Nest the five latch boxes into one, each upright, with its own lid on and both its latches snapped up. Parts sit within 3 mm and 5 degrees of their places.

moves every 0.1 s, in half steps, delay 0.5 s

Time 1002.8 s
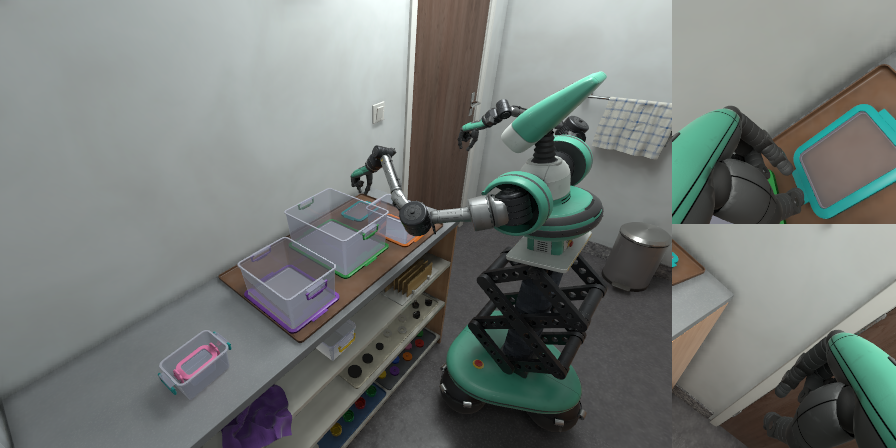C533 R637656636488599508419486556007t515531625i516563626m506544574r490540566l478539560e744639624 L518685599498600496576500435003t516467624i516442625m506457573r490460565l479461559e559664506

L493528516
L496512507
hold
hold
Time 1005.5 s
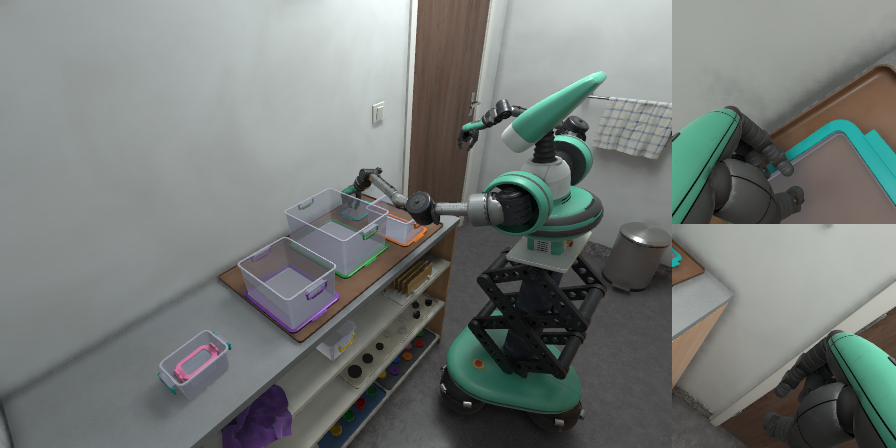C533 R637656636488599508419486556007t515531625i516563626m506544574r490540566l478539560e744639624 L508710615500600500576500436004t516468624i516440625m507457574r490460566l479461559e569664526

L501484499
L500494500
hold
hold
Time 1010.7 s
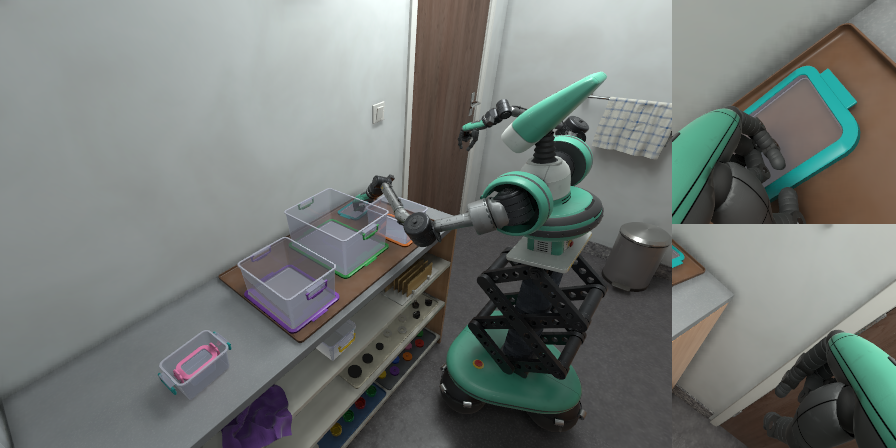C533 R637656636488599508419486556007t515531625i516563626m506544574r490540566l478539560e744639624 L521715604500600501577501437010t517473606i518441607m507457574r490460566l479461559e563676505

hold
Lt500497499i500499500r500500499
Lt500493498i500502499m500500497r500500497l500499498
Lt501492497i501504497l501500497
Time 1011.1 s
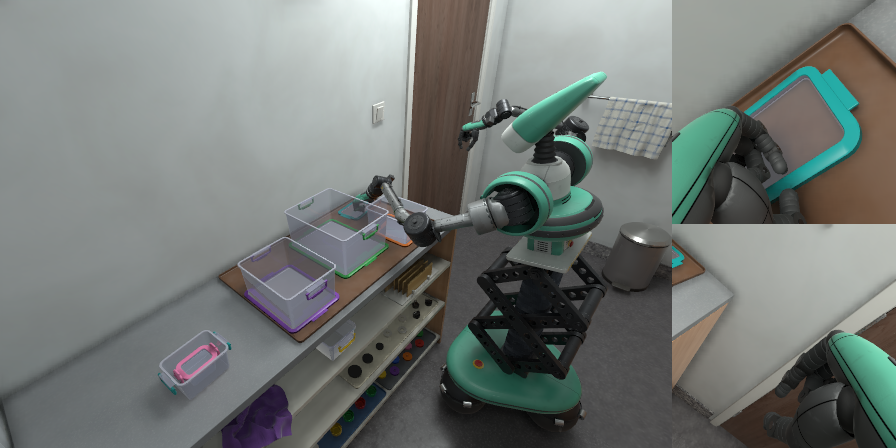C533 R637656636488599508419486556007t515531625i516563626m506544574r490540566l478539560e744639624 L521715604500600501577501437008t517474606i519446607m507457574r490460566l479461559e563676505

Lt500494498m500500497r500500497
L499504499i501506497m500500497r500500497l501499497
L499502499t500497497m500500497r500500497l501500497
L499498499m500500497r500500497
L499494499m500500497r500500497l500500498
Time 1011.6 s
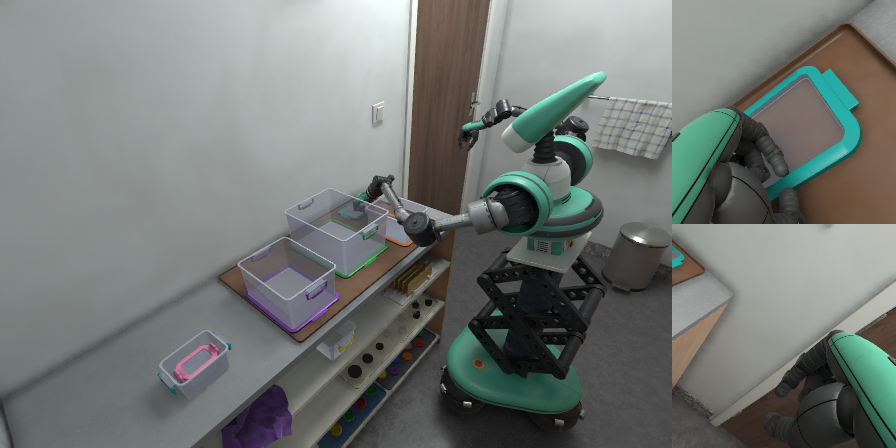C533 R637656636488599508419486556007t515531625i516563626m506544574r490540566l478539560e744639624 L521715604500600501577501437005t518471607i519446607m507457573r490460564l479461558e563676505

L499486499
L500476500i502508496m500500497r500499498l500499498
L500470500
L501470501m500500497r499499498
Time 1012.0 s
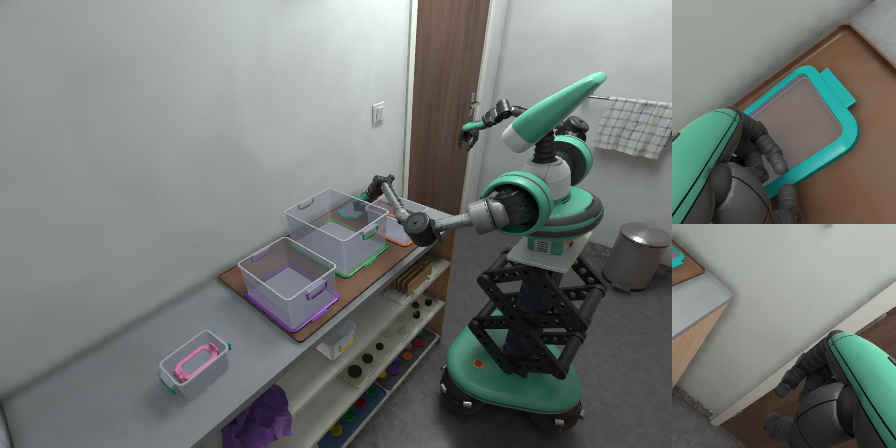C533 R637656636488599508419486556007t515531625i516563626m506544574r490540566l478539560e744639624 L521715604500600501577500437004t518469607i519445607m507457569r490460561l479461555e563676505

L500472500
L500474500i500508495m500499498r499499499l500499499
L500480500
L501488499
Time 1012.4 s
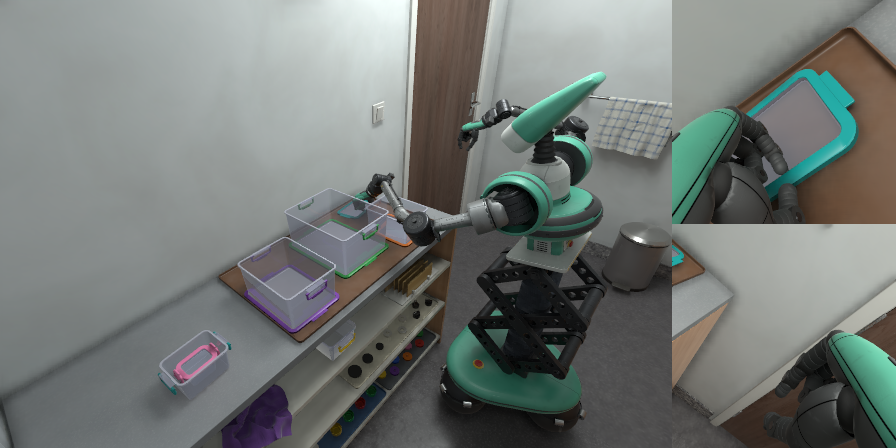C533 R637656636488599508419486556007t515531625i516563626m506544574r490540566l478539560e744639624 L521712603500600500577500437004t518469606i519445608m507456566r491460558l479460553e563675506

L501494499i501507495m500499500r500498499l500499499
hold
hold
L500488500
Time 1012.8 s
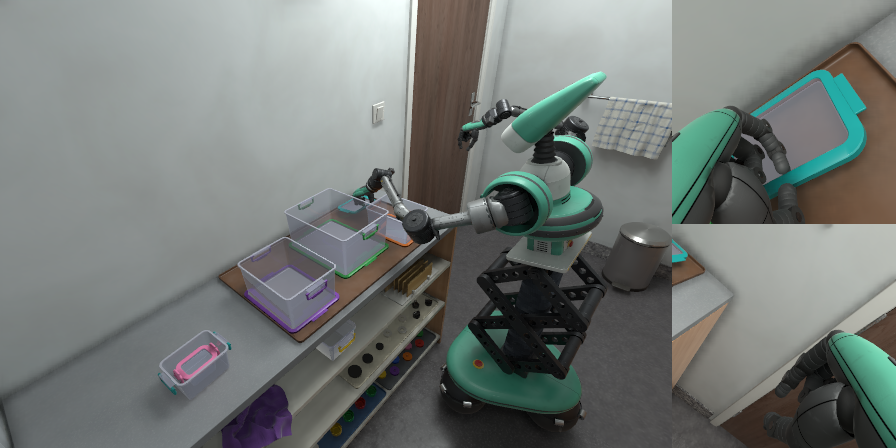C533 R637656636488599508419486556007t515531625i516563626m506544574r490540566l478539560e744639624 L521706604500600500577500437004t518469606i520445608m507456563r490459557l479459552e562673506

L500472500
L501450501
L503432500
L509420492e489466500
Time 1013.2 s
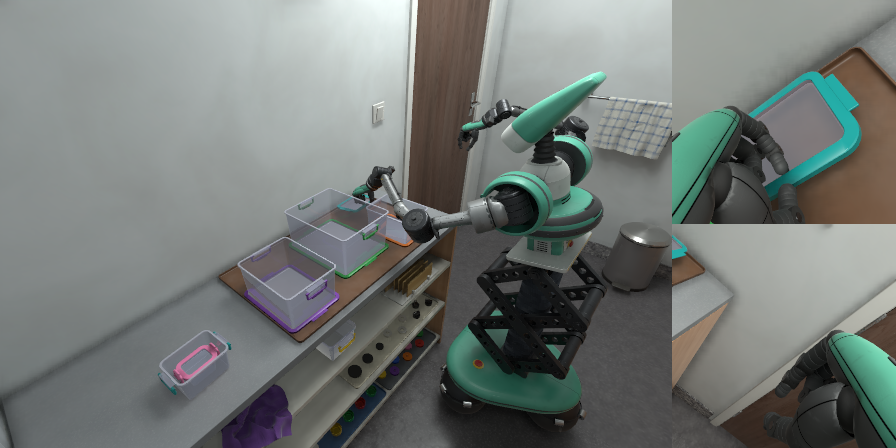C533 R637656636488599508419486556007t515531625i516563626m506544574r490540566l478539560e744639624 L521705603500600500577500437005t518469606i519445608m507455563r490457556l478458551e562673506

L517416480
L530426465
L544440451
L557452438
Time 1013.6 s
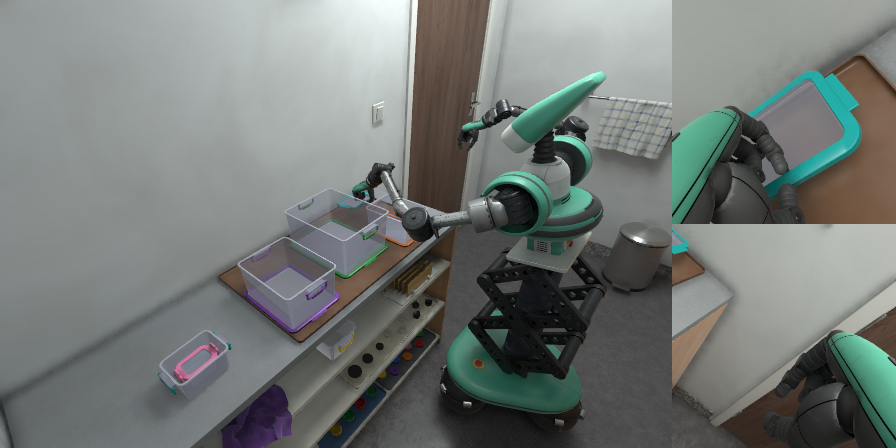C533 R637656636488599508419486556007t515531625i516563626m506544574r490540566l478539560e744639624 L521698603500600500578500437005t518469606i519445608m507455563r490457556l478458551e561669507

L566460430t500498498i502508494
L567464426
L567466426e491494445
L561470434
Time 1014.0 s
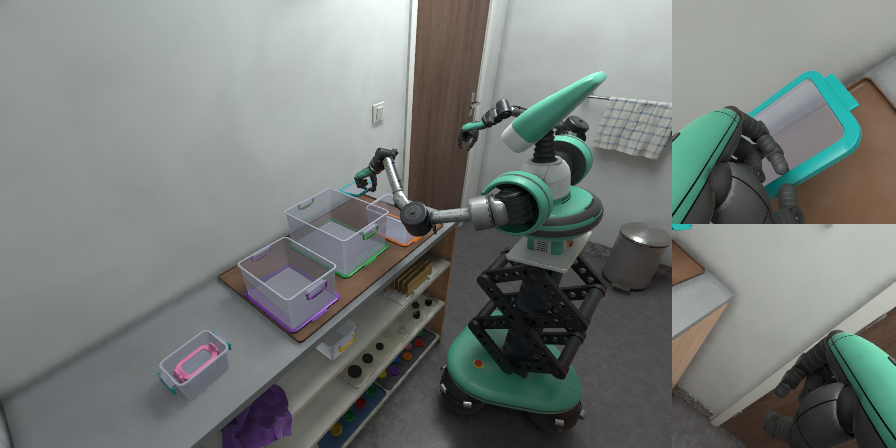C533 R637656636488599508419486556007t515531625i516563626m506544574r490540566l478539560e744639624 L526682598500600501578501437005t518469606i519445608m507455563r490457556l478458550e558665502

L551474444
L537482461
L524490473
hold
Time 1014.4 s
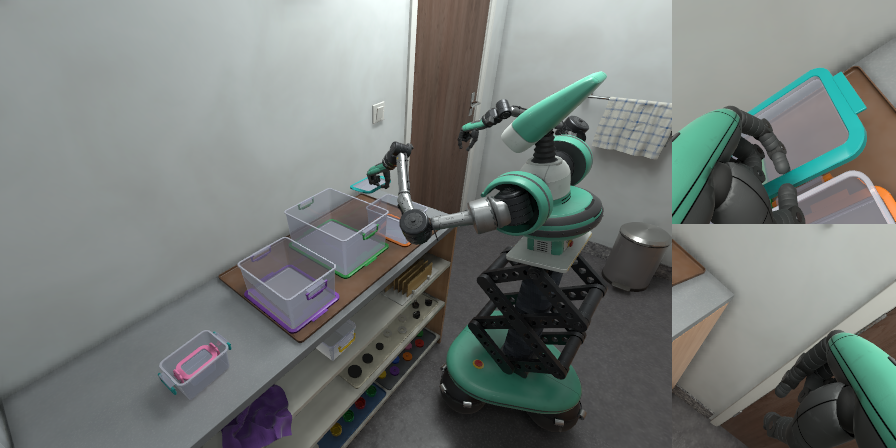C533 R637656636488599508419486556007t515531625i516563626m506544574r490540566l478539560e744639624 L540673583499600501578501437004t518470606i522446607m507455563r490457556l478458550e556665490

L503498497
hold
hold
B500501500
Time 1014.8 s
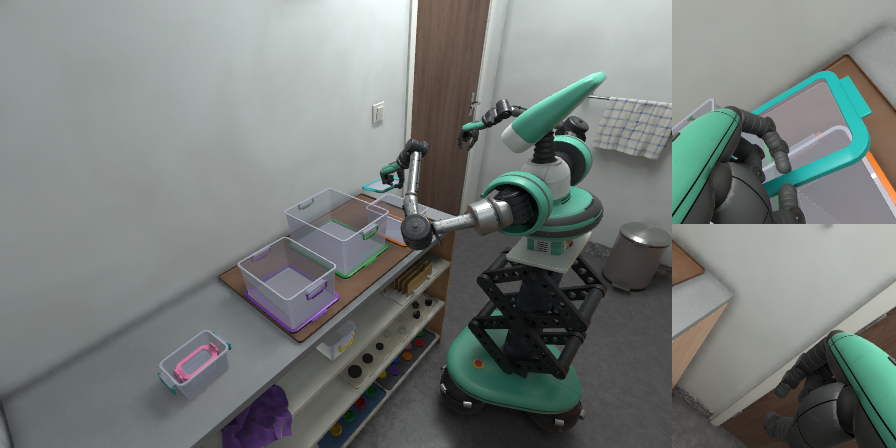C533 R637656636488599508419486556007t515531625i516563626m506544574r490540566l478539560e744639624 L549669573499600501578501437004t518470606i522446607m507455563r490457556l478458550e556665484

B500504500
B499508500
B499512500
B498516500
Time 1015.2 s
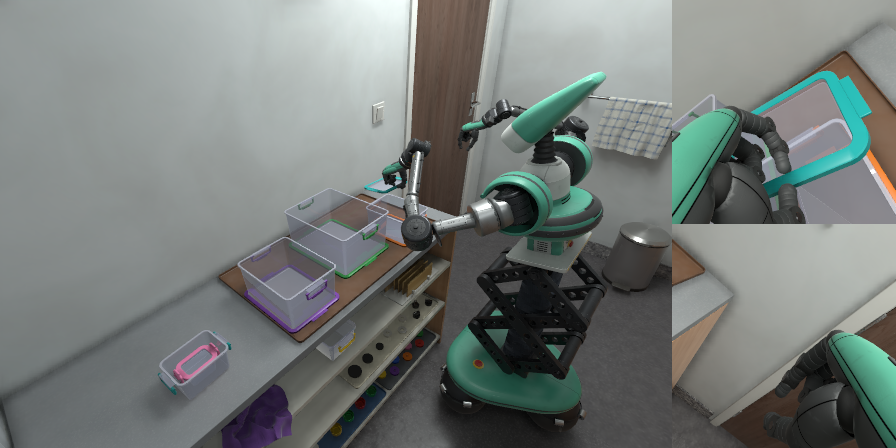C533 R637656636488599508419486556007t515531625i516563626m506544574r490540566l478539560e744639624 L550668572500600500578500437004t518470606i522446607m507455563r490457556l478458550e556665484

Lt501498499i499508495 B498520500
B498524500
B498528500
B497531501
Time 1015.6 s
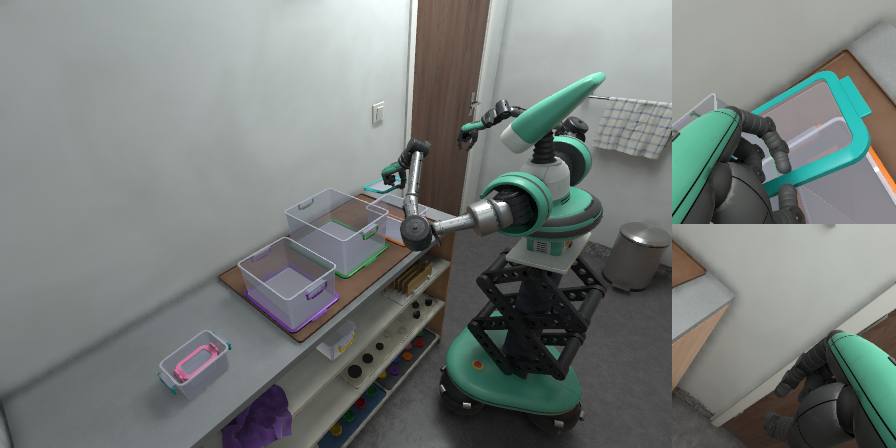C533 R635656634488599508419486556007t515531625i516563626m506544574r490540566l478539560e742639622 L548668570500600500578500437004t518470606i522446607m507455563r490457556l478458550e554665482

B496535501
B496538500
B496542500
B496545500
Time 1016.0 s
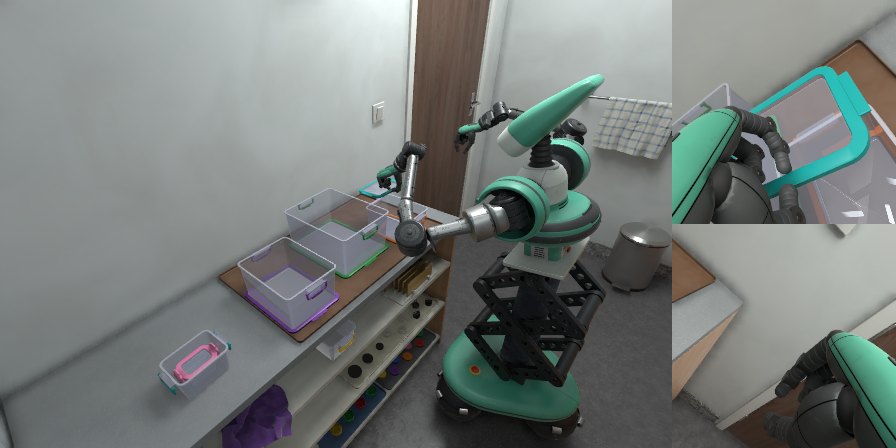C533 R629656627488599508419486556007t515531625i516563626m506544574r490540566l478539560e736639614 L542668562500600500578500437004t518470607i522446607m507455563r490457556l478458550e547665474

L499500499t501497498 B496548501
B496550501
B495553501
B494556500
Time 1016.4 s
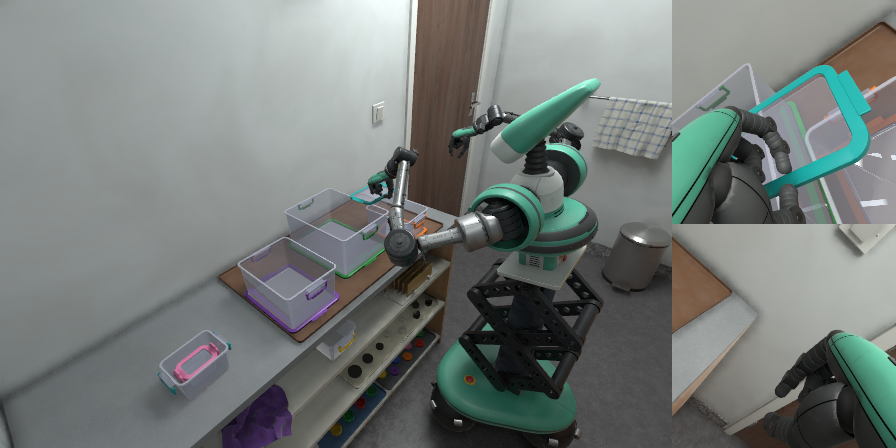C533 R619656614488599508419486556007t515531625i516563626m506544574r490540566l478539560e726639602 L532668549500600500578500437004t518470607i522446607m507455563r490457556l478458550e537665461

B494558500
B495560500
B495562501
Lt502497497 B494563501
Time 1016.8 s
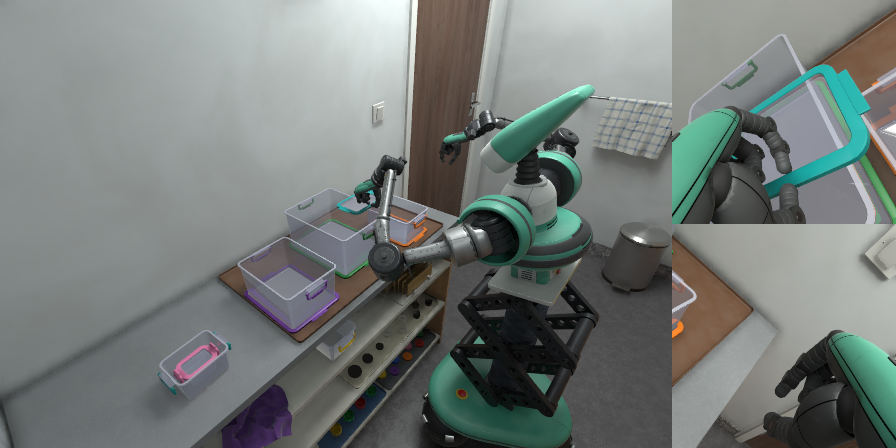C533 R604656597488599508418486556007t515531625i516563626m506544574r490540566l478539560e712639586 L518668533500600500578500437004t518469607i522446607m507455563r490457556l478458550e524665445

B494564501
B494565500
B494566500
B493566500
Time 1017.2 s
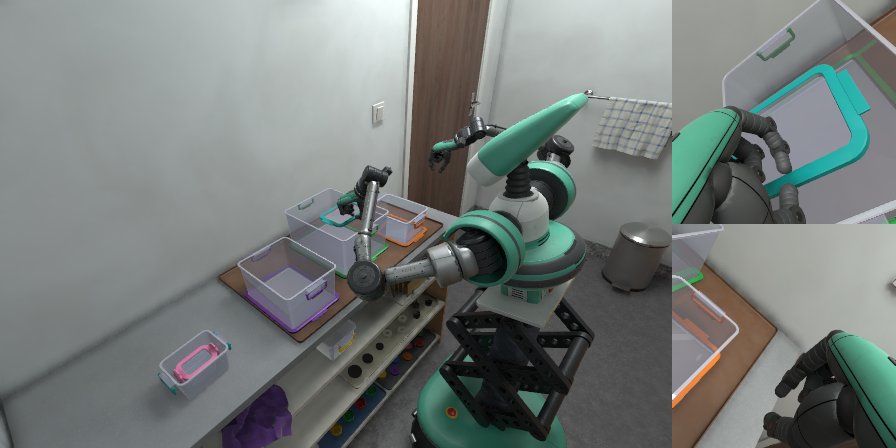C533 R588656577488599508418486556007t515531625i516563626m506544574r490540566l478539560e695639566 L502668512500600500578500437004t518469607i522446607m507455563r490457556l478458550e508665425

B493567501
B494567501
B494566501
B494565500
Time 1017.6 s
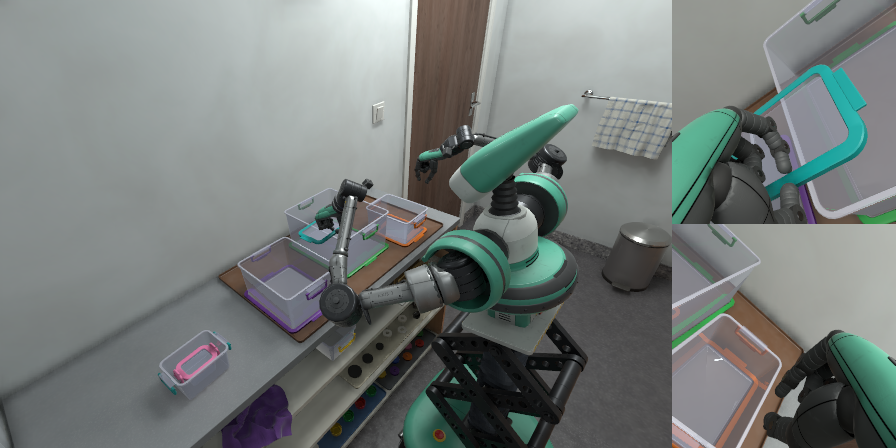C533 R571656556488599508418486556007t515531625i516563626m506544574r490540566l478539560e678639544 L484668491500600500578500437004t519470607i522446607m507455563r490457556l478458550e490665403

B494565500
B494564500
B494562501
B494561501
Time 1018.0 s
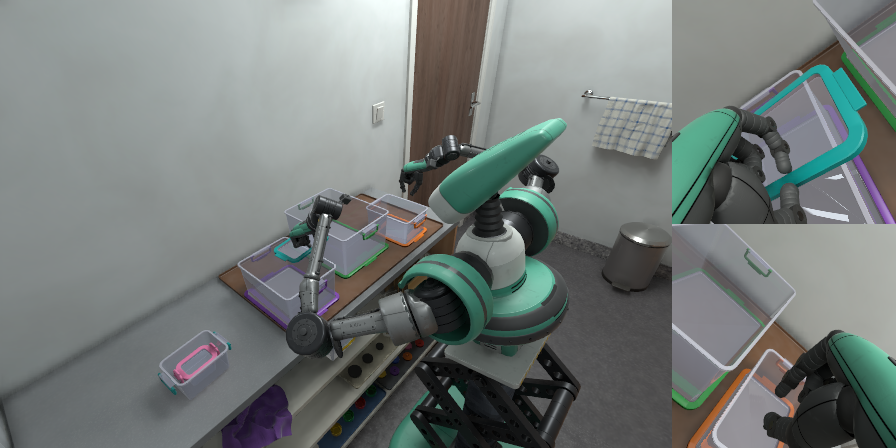C533 R552656533488599508418486556007t515531625i516563626m506544574r490540566l478539560e660639522 L466668468500600501578500438004t519470607i522446607m507455563r490457556l478458550e473665380

B495559501
B495557500
B495555500
B495553500
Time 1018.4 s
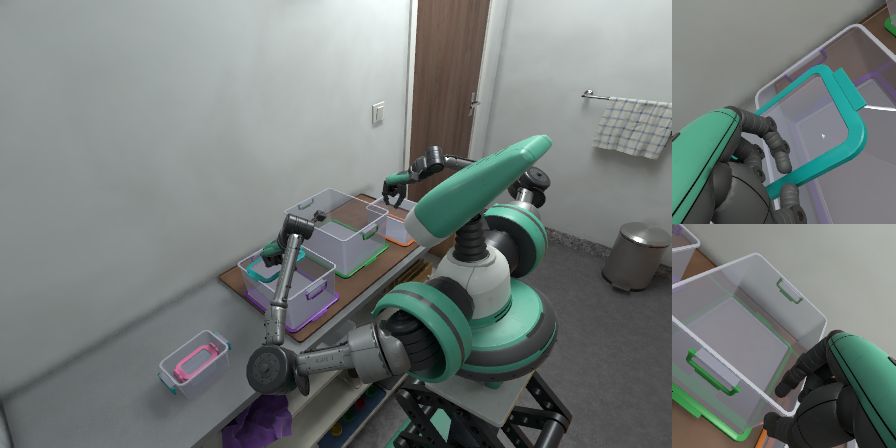C533 R535656512488599508418486556007t515531625i516563626m506544574r490540566l478539560e642639501 L449668447500600501578500438004t519470607i522446607m507455563r490457556l478458550e455665359

B495550501
B495547501
B496544501
B496540500
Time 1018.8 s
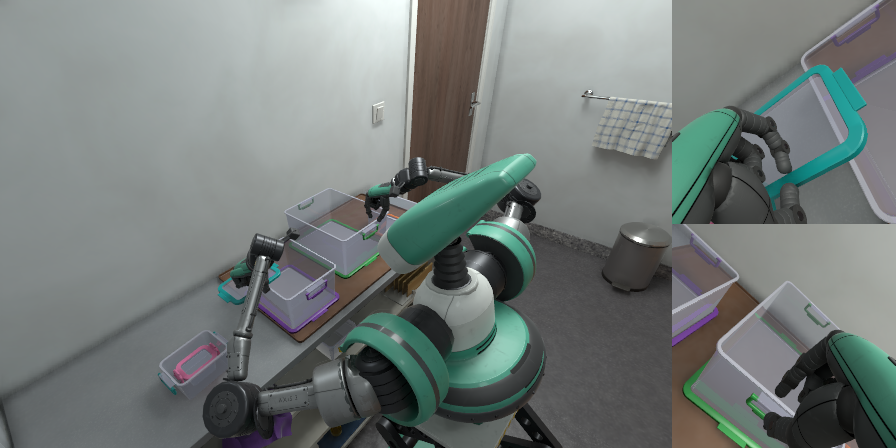C533 R519656493488599508418486556007t515531625i516563626m506544574r490540566l478539560e627639482 L433668427500600500578500438004t519470607i522446607m507455563r490457556l478458550e440665340

B497537500
B497534500
B497530500
B497526500
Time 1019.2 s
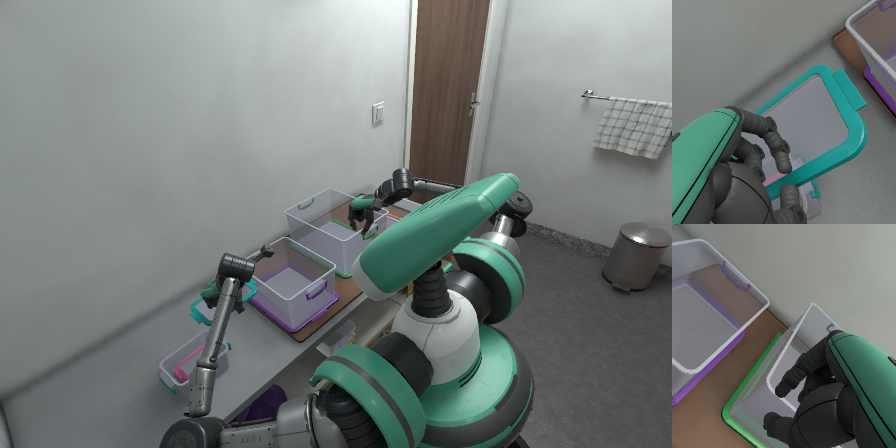C533 R506656476488599508418486555007t515531625i516563626m506544574r490540566l478539560e614639466 L420668411500600501578500438004t519470607i522446607m507455563r490457556l478458550e427665323

B498523500
B498519500
B499514500
B499510501
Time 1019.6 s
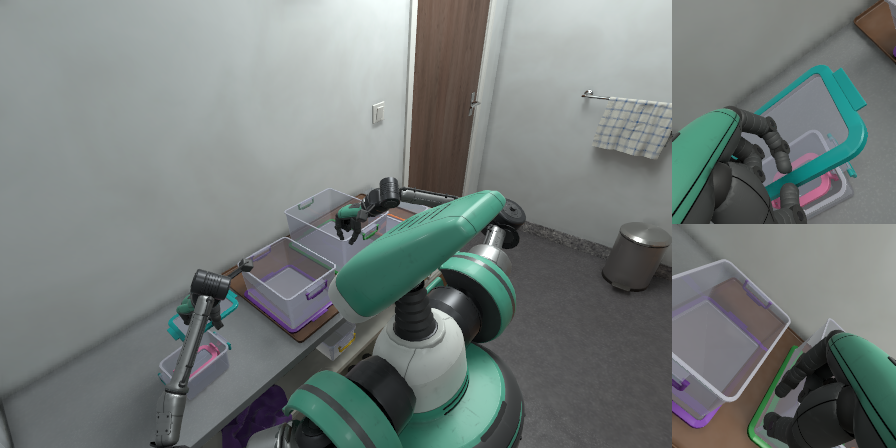C533 R497656465488599508418486555007t515531625i516563626m506544574r490540566l478539560e605639455 L411668399500600501578500438004t519470607i522446607m507455563r490457556l478458550e418665312

L503498503499500501500 B500506501
hold
hold
hold
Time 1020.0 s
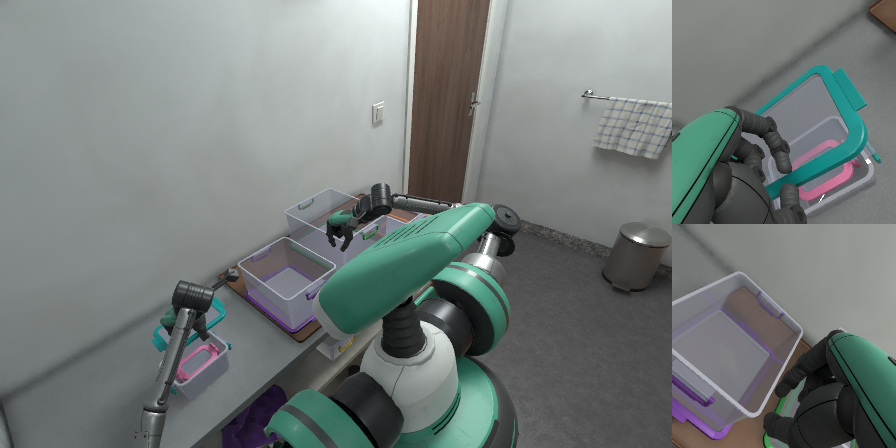C533 R492656458488599508418486555007t515531625i516563626m506544574r490540566l478539560e600639448 L406668393500600501578500438004t519470607i522446607m507455563r490457556l478458550e413665305

hold
hold
Li498507495
L500510500501498501500
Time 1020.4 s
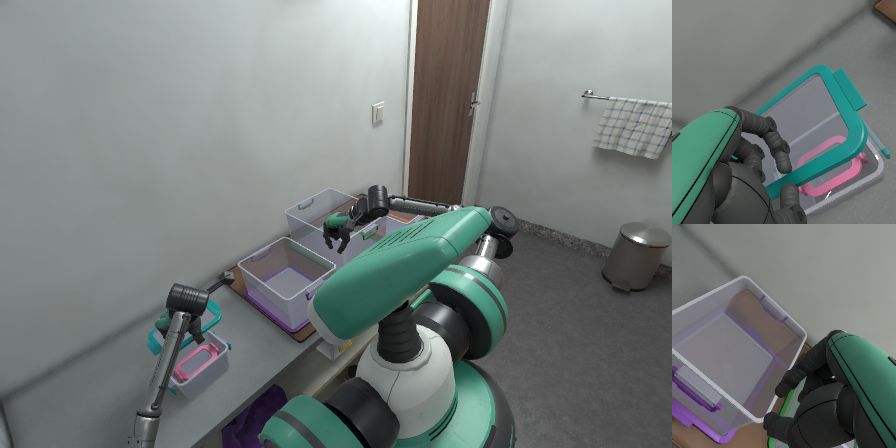C533 R491656457488599508418486555007t515531625i516563626m506544574r490540566l478539560e598639447 L405668392499600500579500438004t519470607i522446607m507455563r490457556l478458550e412664304

L501524499504496502500
L500544497508494503500
L497560494510492504500i501507496
L497568494511490506500
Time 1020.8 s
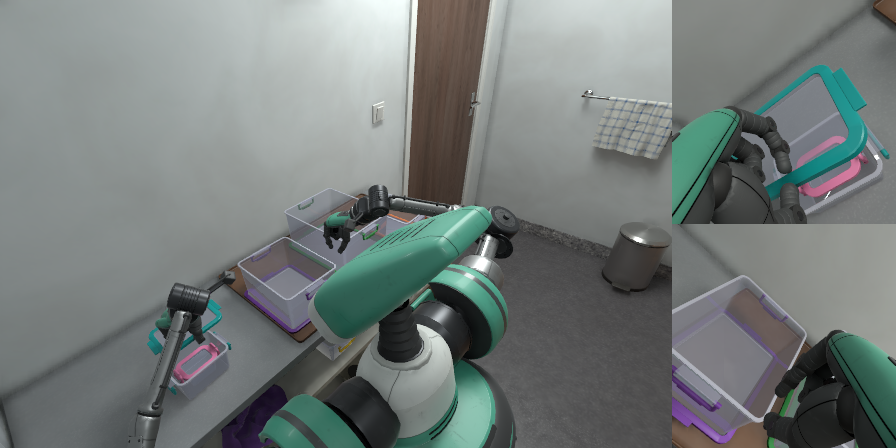C533 R491656457488599508418486555007t515531625i516563626m506544574r490540566l478539560e598639447 L405668392499600500579500438004t519469607i522446607m507455563r490457556l478458550e412664304

L499566496511490506500
L500552497508492503500
L500534497506494503500
L500516500
